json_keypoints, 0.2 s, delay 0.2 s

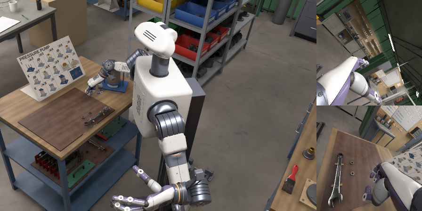R 243 -559 104, 2 5 -100, 100 9 3, 15, tips 17 26 106, 17 68 107, 6 43 75, -10 40 66, -21 39 60. L 291 477 592, 74 -65 16, -66 -75 3, 96, tips 15 12 123, 21 -106 124, 4 -106 125, -13 -107 122, -28 -104 102. Base. Camera 437 986 1324, -29 -72 -63, -95 29 11
{"right": {"points": [240.0, -564.8, 224.0, 225.2, -560.5, 103.8, 259.9, -557.3, 104.7], "thumb": [16.7, 25.9, 106.0], "index": [17.1, 68.2, 107.3], "middle": [6.1, 43.4, 74.5], "ring": [-9.6, 40.4, 66.3], "little": [-21.4, 38.9, 60.1]}, "left": {"points": [202.0, 555.2, 573.5, 252.7, 433.6, 593.7, 329.5, 520.5, 590.8], "thumb": [15.0, 12.0, 123.1], "index": [21.1, -105.6, 124.2], "middle": [4.0, -106.2, 125.3], "ring": [-12.6, -106.9, 121.5], "little": [-28.2, -104.4, 102.2]}, "base": [0.0, 0.0, 0.000]}

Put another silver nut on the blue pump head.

{"right": {"points": [264.1, -525.3, 192.6, 250.3, -534.5, 72.5, 282.2, -520.3, 72.8], "thumb": [16.8, 25.8, 106.0], "index": [16.6, 68.2, 107.2], "middle": [6.1, 43.4, 74.6], "ring": [-9.7, 40.4, 66.4], "little": [-21.2, 38.9, 60.2]}, "left": {"points": [202.0, 555.2, 573.5, 252.8, 433.7, 593.6, 329.6, 520.6, 590.7]}}
